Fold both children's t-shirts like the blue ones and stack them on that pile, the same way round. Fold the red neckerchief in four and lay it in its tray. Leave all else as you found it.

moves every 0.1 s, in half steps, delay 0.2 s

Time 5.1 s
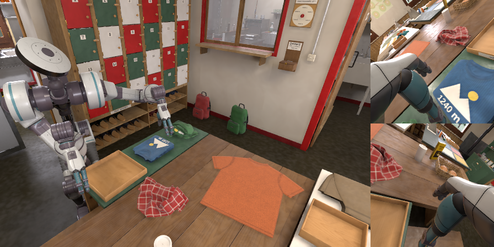C530 R382689430501600499552499415119t521486652i530630654m506630655e333729503 L469689548501600500448501586119t521514652i530370654m506370654e409679664

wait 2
R503498499
R506496496498498499500e496502489
R508494492494496498500e489504480
R511492490493496497500e486506472
R514488487493494497500e486504466
R520484485492494499500e485502459
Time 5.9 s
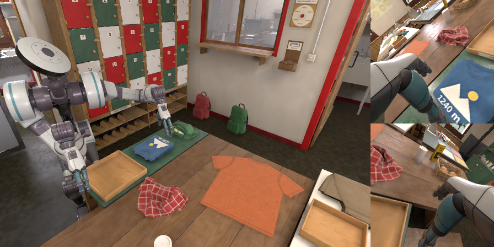C530 R383688430502600497553497415119t521486652i530630654m506630655e332729501 L470689548501600500448501586119t521514652i530370654m506370654e409679664

R521484483490492498500e479502452
R523484482489490495500e475504446
R524482480489490495500e472502438
R524482480489490495500e468498432
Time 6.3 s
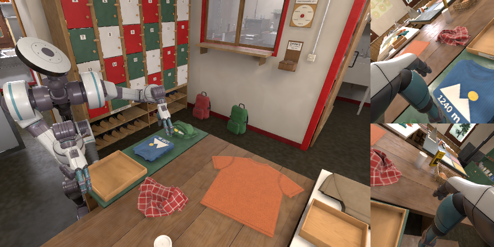C530 R387685426503600491557491418119t521486652i530630654m506630655e329730493 L470689548501600500448501586119t521514652i530370654m506370654e409679664

R527482479489488495500e465496429
R527482477488486497500e463492423
R526484476490486498500e459488417
R523486477491486496500e454484415
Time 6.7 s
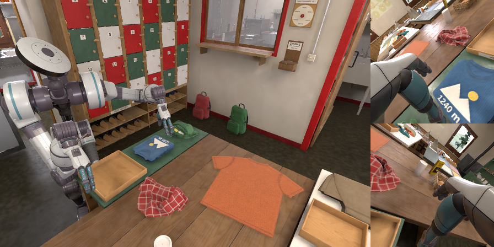C530 R392681422506598483563483424119t521486652i530630654m506630655e322730478 L469689548501600500448501586119t521514652i530370654m506370654e409679664

R520488474493486497500e450480413
R518490473494488499500e447474410
R514492473494488499500e446468409
R508494471496488500500e440464411
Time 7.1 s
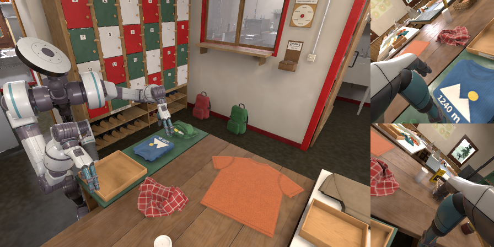C530 R397678417509597476570477432119t521486652i530630654m506630655e313726460 L469689548501600500448501586119t521514652i530370654m506370654e409679664

R503496468499488502500e438458412
R498498464501490503500e437452414
R492502462504492502500e433450417
R486502461504494502500e431446422
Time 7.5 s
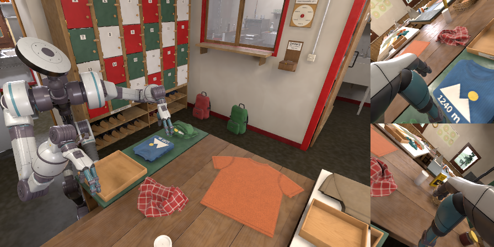C530 R399677411509596473576476439119t521486652i530630654m506630655e301718441 L470689548501600500448501586119t521514652i530370654m506370654e409679664

R481500459506496502500e431442427
R475500457507498503500e431438433
R471500457509500504500e428436439
R466500457509502504500e428434445
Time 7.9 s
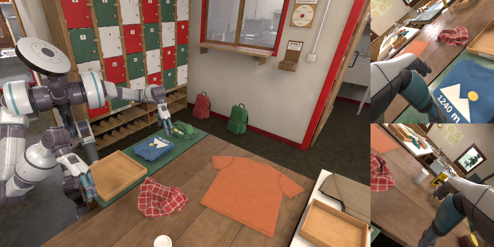C530 R397677403507597475579479442119t521486652i530630654m506630655e287707424 L469689548501600500448501586119t521514652i530370654m506370654e409680664

R461500455509504504500e430436450
R458496456512506503500e431438457
R457494458512506503500e433440463
R457492458513506501500e439440469
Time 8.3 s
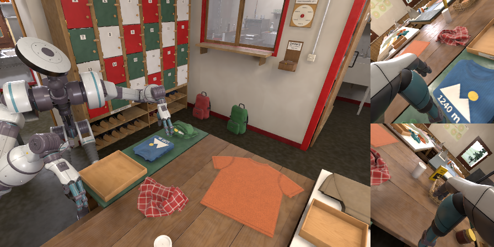C530 R390677394503598481579486440119t521486652i530630654m506630655e273693412 L469689548501600500448501586119t521514652i530370654m506370654e409679664

R456494461511508500500e439446476
R457490464511510500500e443448480
R458490467511510500500e448452484
R461490470511508500500e453456488
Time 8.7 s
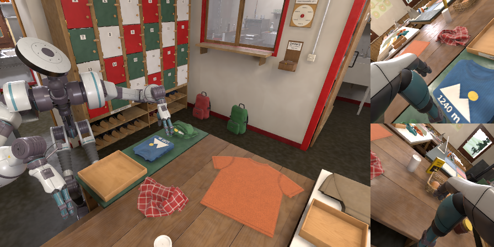C530 R382677386501599488576492436119t521486652i530630654m506630655e260681405 L469689548501600500448501586119t521514652i530370654m506370654e409679664

R465492474509508499500e458462491
R468492478507508499500e464468493
R471492481506506501500e469474495
R478492486504504500500e475478498
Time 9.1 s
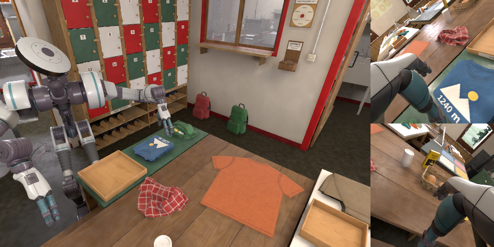C530 R373675380500600495572497430119t521486652i530630654m506630655e250671403 L469689548501600500448501586119t521514652i530370654m506370654e409679664

R483494488504504500500e481482498
R490498493e487490499
R495498496e494494499
hold
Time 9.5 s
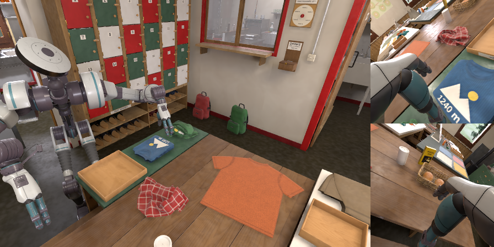C530 R368673376500600499568500427119t521486652i530630654m506630655e244666402 L469689548501600500448501586119t521514652i530370654m506370654e409679664

R500500500500502500500
hold
R500500500
L499500497
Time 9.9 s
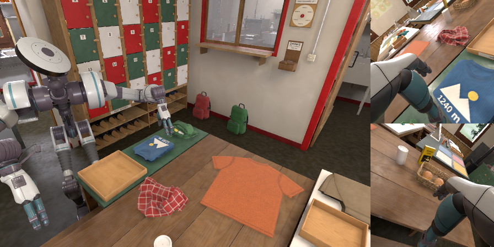C530 R367673376500600500568500426119t521486652i530630654m506630655e243666402 L469689548501600500448501586119t521514652i530370654m506370654e409679664

L498498488
L498496475
L496494455500502500500
L492490438
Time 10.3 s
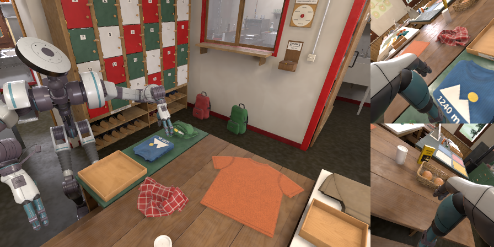C530 R367673376500600500568500426119t521486652i530630654m506630655e243666402 L469688547501600500448501586119t521514652i530370654m506370654e410679664

L491488424500502500500
L491486415500502500500
L491486414
L490486413498502499500
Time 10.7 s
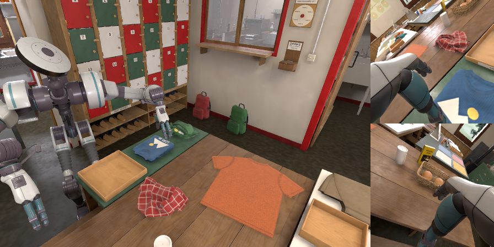C530 R367673376500600500568500426119t521486652i530630654m506630655e244666402 L468686533500600500450500586119t521514652i530370654m506370654e422674659

L489486415498504499500
L489486415
L491486415
L491486414498502499500
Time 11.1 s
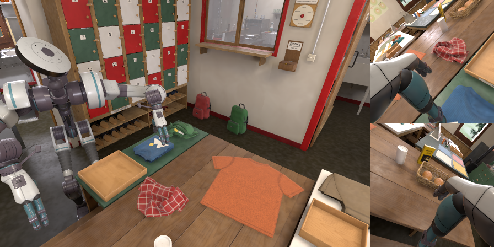C530 R367673376500600500568500426119t521486652i530630654m506630655e244666402 L465683515501600500451500587119t521514652i530370654m506370654e440663649

L490486413497504501500
L490486413
L489486415
L489486415498502499500
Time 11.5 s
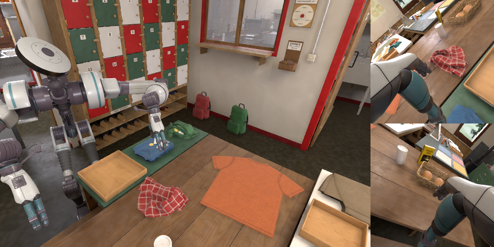C530 R367673376500600500568500426119t521486652i530630654m506630655e244666402 L464681499500600501453500588119t521514652i530370654m506370654e456646636

L490486413498504499500
L490486413e537410409
L490486413e530418410
L490486413497502501500
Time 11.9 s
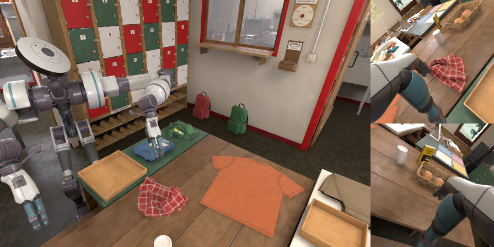C530 R367673376500600500568500426119t521486652i530630654m506630655e244666402 L461678478501600501454500589119t521514652i530370654m506370654e468623618

L491484414
L490486417500504500500
L490488426
L494490439
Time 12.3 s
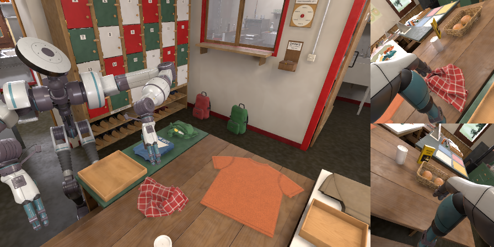C530 R367673376500600500568500426119t521486652i530630654m506630655e244666402 L459675462500600500455500589119t521514652i530370654m506370654e473606598

L496494459
L497496477
hold
hold
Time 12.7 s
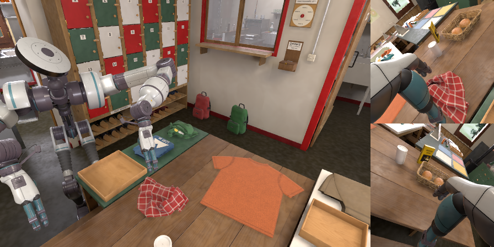C530 R367673376500600500568500426119t521486652i530630654m506630655e244666402 L457673449500600501457499590119t521514652i530370654m506370654e474596583

hold
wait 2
B500501500
B499503500
B498504500
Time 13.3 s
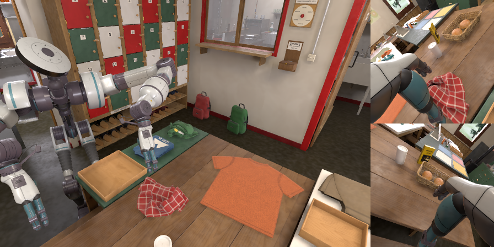C530 R367673376500600500568500426119t521486652i530630654m506630655e243666402 L457673448500600500457500590119t521514652i530370654m506370654e474596582

B498506500
B498508500
B497509500
B496510500
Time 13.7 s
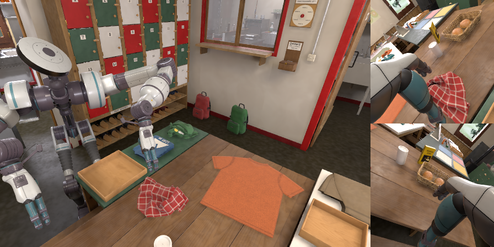C530 R368673377500600500568500426119t521486652i530630654m506630655e245666403 L458673450500600500457500590119t521514652i530370654m506370654e475596584

B496512500
B495514500
B495515499
L502500501 B494516499
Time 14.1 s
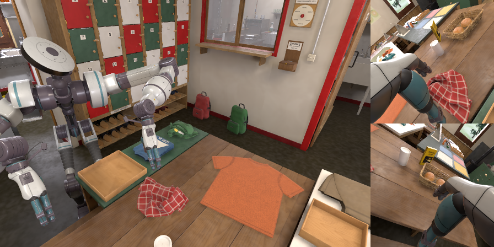C530 R371673380500600500568500426119t521486652i530630654m506630655e248666407 L461673453500600501457500590119t521514652i530370654m506370654e478596587

B494518500
B493520500
B493521500
B493522500
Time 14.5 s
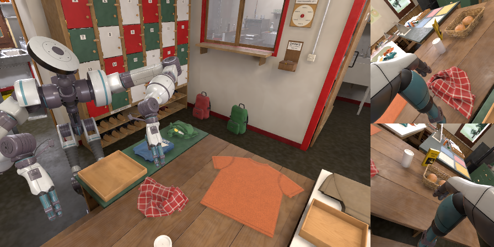C530 R375673386500600500567500426119t521486652i530630654m506630655e252666412 L466673458500600501457500590119t521514652i530370654m506370654e482596593

B492523500
B491525499
B491526499
B491528500
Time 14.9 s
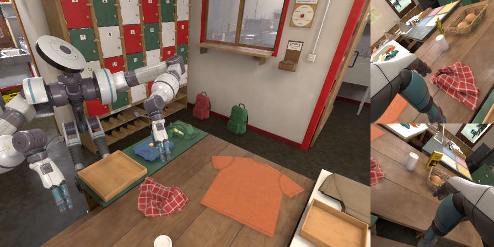C530 R382673393500600500567500426119t521486652i530630654m506630655e258666420 L472673466500600500457500590119t521514652i530370654m506370654e489596600

B490529500
B490530500
B490530499
B489532499
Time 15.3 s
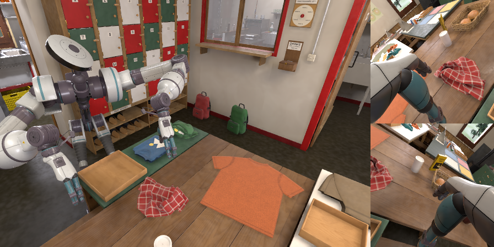C530 R389673403500600500567500426119t521486652i530630654m506630655e266666429 L480673475500600501457500590119t521514652i530370654m506370654e497596609

B488533499
B488534500
B488535500
B488536500
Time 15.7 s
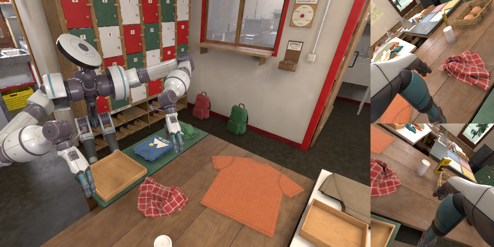C530 R398673413500600500567500426119t521486652i530630654m506630655e275666440 L488673485500600501457500590119t521514652i530370654m506370654e506596620

B488536499
B487537499
B487538499
B487539500
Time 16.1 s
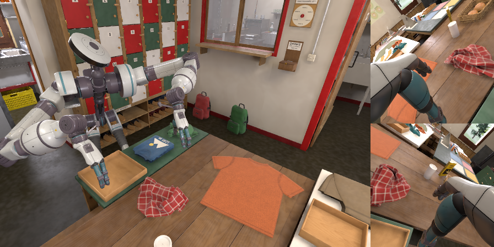C530 R407673424500600500567500426119t521486652i530630654m506630655e285666452 L498673496500600500457500590119t521514652i530370654m506370654e516596632

B487540500
B486540500
B486541499
B486541499
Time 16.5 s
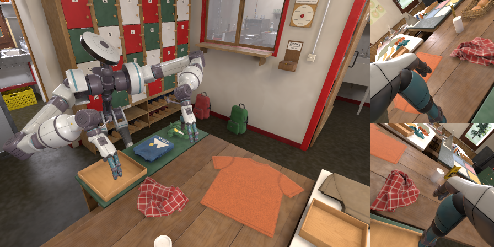C530 R419673439500600500567500426119t521486652i530630654m506630655e296666466 L510673510500600500457500590119t521514652i530370654m506370654e527596645

B486541499
B485541500
B485542500
B486543499
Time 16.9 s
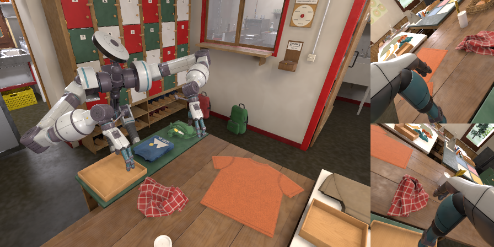C530 R430673452500600500567500426119t521486652i530630654m506630655e307666480 L521673524500600500458500591119t521514652i530370654m506370654e539596658

B486543499
B485543499
B485542500
B486542499
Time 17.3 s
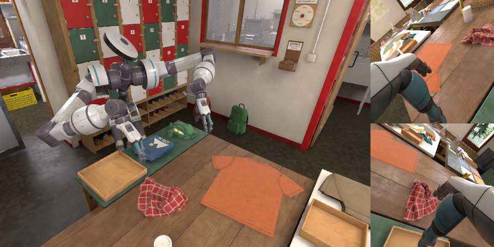C530 R442673467500600500567500425119t521486652i530630654m506630655e319666494 L533673538500600500458500591119t521514652i530370654m506370654e551596672

B486542499
B485543499
B485543500
B486542500
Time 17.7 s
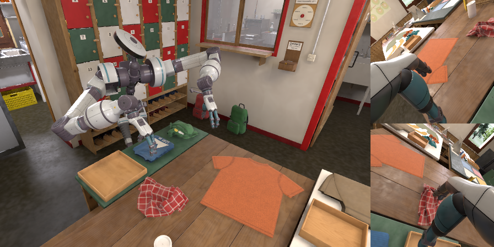C530 R454673481500600500567500425119t521486652i530630654m506630655e331666509 L545673552500600500458500591119t521514652i530370654m506370654e564596686

B486541500
B486541499
B486541499
B486541499
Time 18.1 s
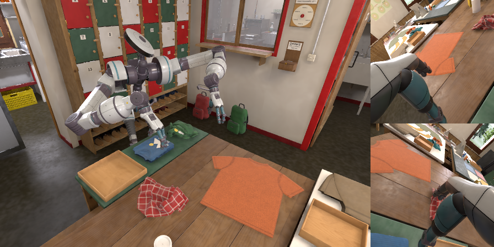C530 R466673495500600500567500425119t521486652i530630654m506630655e343666523 L558673567500600500458500591119t521514652i530370654m506370654e576596700

B486540500
B487539500
B487538499
B487538499
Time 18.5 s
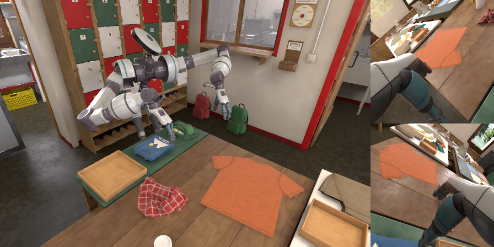C530 R478673509500600500566500425119t521486652i530630654m506630655e355666537 L569673580500600500458500591119t521514652i530370654m506370654e588596714

B487537499
B487536500
B488536500
B488535500
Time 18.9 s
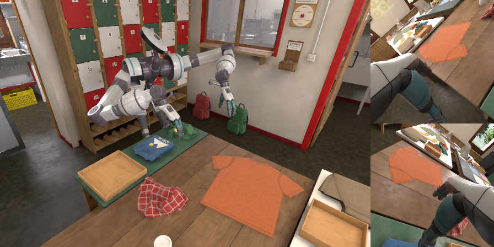C530 R488673521500600500566500425119t521486652i530630654m506630655e366666550 L580673592500600500458500591119t521514652i530370654m506370654e599596726

B489534499
B489532499
B489531499
B489531500
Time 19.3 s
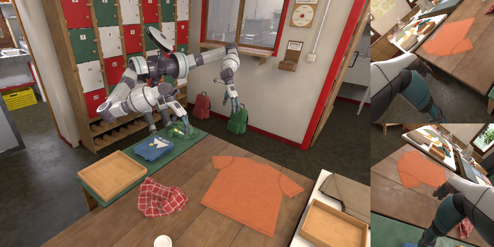C530 R499673533500600500566500425119t521486652i530630654m506630655e376666562 L590673604500600500458500591119t521514652i530370654m506370654e609596738

B490530500
B491528500
B491527499
B491526499
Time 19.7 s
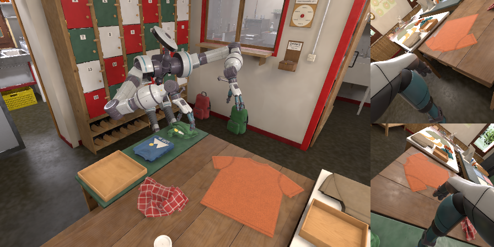C530 R507673544500600500566500425119t521486652i530630654m506630655e385666572 L599673614500600500459500591119t521514652i530370654m506370654e618596748

B491524500
B492523500
B493522500
B493521499
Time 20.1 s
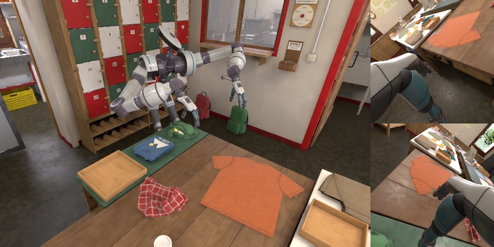C530 R515673552500600500566500425119t521486652i530630654m506630655e392666581 L607673623500600500459500591119t521514652i530370654m506370654e626596757

B493519500
B494517500
B495516500
B495515500
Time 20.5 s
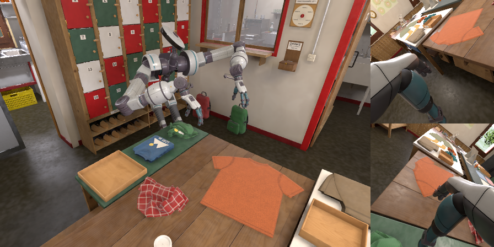C530 R521673559500600500566500425119t521486652i530630654m506630655e398666588 L613673630500600500459500591119t521514652i530370654m506370654e632596763

B495513500
B496511500
B497510499
B497509499
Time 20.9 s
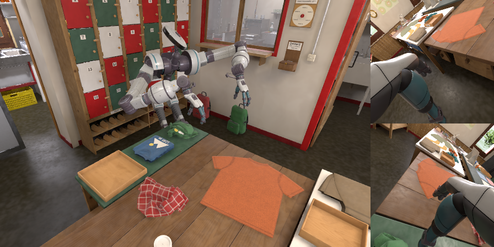C530 R525673564500600500566500425119t521486652i530630654m506630655e402666593 L617673635500600500459500591119t521514652i530370654m506370654e637596769

B498507500
B498505501
B499503500
B499502500
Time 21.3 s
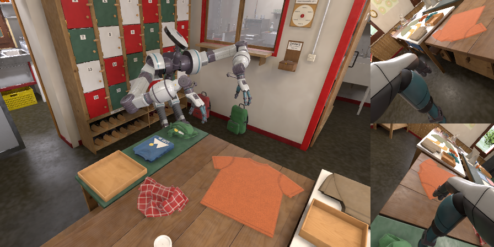C530 R527673567500600500566500425119t521486652i530630654m506630655e405666596 L620673637500600500459500591119t521514652i530370654m506370654e639596771

hold
hold
hold
hold
